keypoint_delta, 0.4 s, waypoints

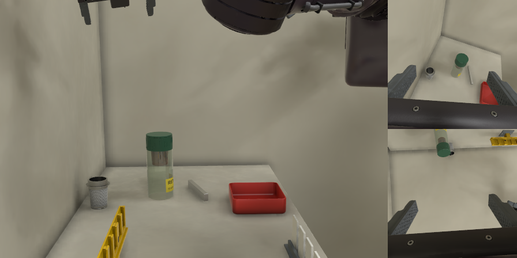R 233 -62 1331, -79 56 -25, 23 -10 -97, 110. L -144 -56 958, -9 53 84, 97 -13 19, 110. Base. Camera 414, 0 18 98, 100 1 0

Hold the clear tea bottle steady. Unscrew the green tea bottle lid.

R503500501500499500500499500 L503499501500500499500499499 B513519479
